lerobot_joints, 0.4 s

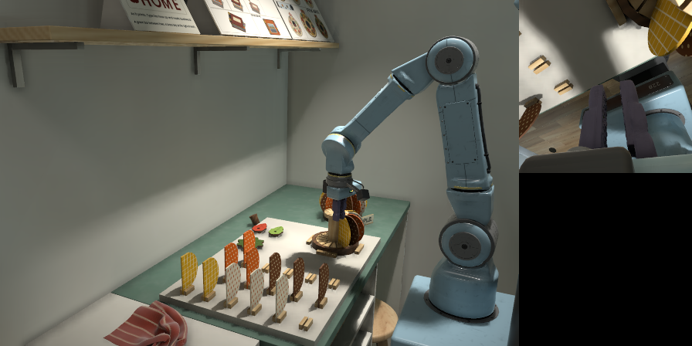R joints 5 5 2 133 -13 48 4, 383 -17 157, 1 0 -100, -33 -94 0, 13. Torso joints 453. Base. Camera 47 1084 581, 45 -86 -26, -89 -46 0
{"j1.pos": 4.7, "j2.pos": 5.5, "j3.pos": 1.7, "j4.pos": 132.6, "j5.pos": -12.8, "j6.pos": 48.4, "j7.pos": 3.9, "grip.pos": 18, "t1.pos": 452.8, "forward.pos": 0.0, "left.pos": 0.0, "turn_left.pos": 0.0}

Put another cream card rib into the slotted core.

{"j1.pos": -4.8, "j2.pos": 8.5, "j3.pos": 13.3, "j4.pos": 128.8, "j5.pos": -15.9, "j6.pos": 49.6, "j7.pos": -16.7, "grip.pos": 18, "t1.pos": 452.8, "forward.pos": 0.0, "left.pos": 0.1, "turn_left.pos": 0.0}
